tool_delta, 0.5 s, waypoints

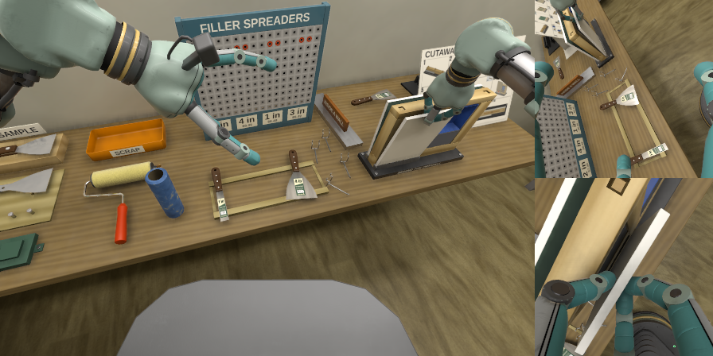R 447 449 562, 18 95 26, 28 21 -94, 6, tips 0 -18 147, 6 4 145, -7 4 144. L -39 251 319, 71 67 22, 20 10 -97, 142, tips 0 82 147, 71 -41 147, -71 -41 147. Base. Head 0 52. Camera 691, 0 79 62, 100 0 0

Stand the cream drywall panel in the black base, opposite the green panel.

R501505498500500500522t500494499i514507502m487507502 L500501499 B500500500
